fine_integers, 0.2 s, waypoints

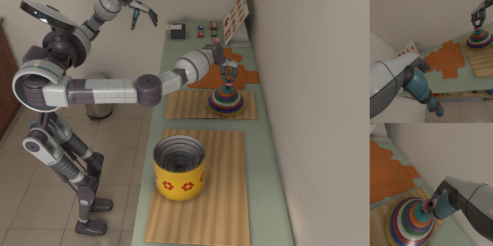R 912 250 192, 0 1 -100, 88 48 0, 7, tips 21 46 154, 22 92 155, 9 54 80. L 403 554 370, 0 0 -100, -92 -38 0, 119, tips 21 14 152, 30 -130 154, 6 -130 154. Base. Camera 796 -1473 1373, -6 75 -66, 100 6 -2
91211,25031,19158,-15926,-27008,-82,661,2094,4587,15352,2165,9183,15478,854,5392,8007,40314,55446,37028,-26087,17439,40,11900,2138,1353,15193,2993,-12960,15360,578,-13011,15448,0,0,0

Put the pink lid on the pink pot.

91212,25033,19712,-15948,-27055,-143,24,2195,5442,15096,2263,8325,15347,853,5538,7880,40377,55462,36954,-25984,17565,-15,11900,2136,1353,15193,2994,-12960,15360,578,-13011,15448,-4,42,4
